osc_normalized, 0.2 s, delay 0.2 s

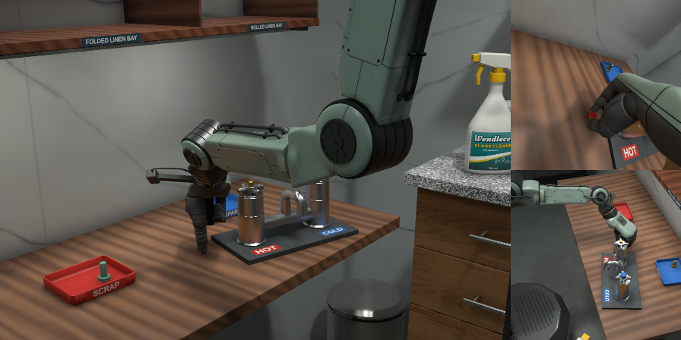R 542 -222 26, 0 0 -100, 54 -84 0, 6, tips 19 37 148, 22 72 150, 8 53 78, -13 50 70. Camera -122 720 517, 48 -83 -29, -87 -49 -1

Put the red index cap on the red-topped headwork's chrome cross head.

[0.000, 0.000, 0.172, 0.000, 0.000, 0.000, 1.00, 0.000, 0.000, 0.000, -0.006, 0.000, 0.001, 0.000, 0.000, 0.000, 0.000, 0.005, -0.008]
